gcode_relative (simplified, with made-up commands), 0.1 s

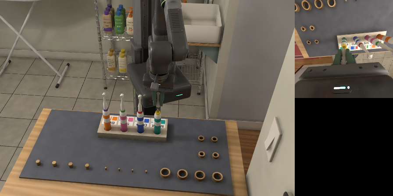R 415 -153 207, 0 0 -100, -43 -90 0, 14. Base. Camera 1273 -495 1026, -72 25 -65, 33 94 0

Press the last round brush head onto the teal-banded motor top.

G91 G1 X0.0 Y0.0 Z-5.7 A0.0 B0.0 C0.0 S0.0
